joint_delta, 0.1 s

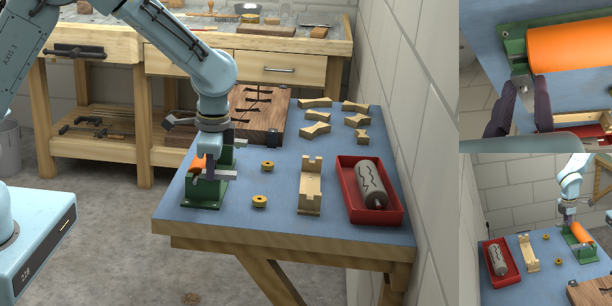R joints -1 27 21 108 -27 55 9, 512 135 72, 0 0 -100, -7 100 0, 24. Torso joints 460. Camera 683 -867 571, -12 90 -42, 99 15 3

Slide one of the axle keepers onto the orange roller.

R503498500502501500497501
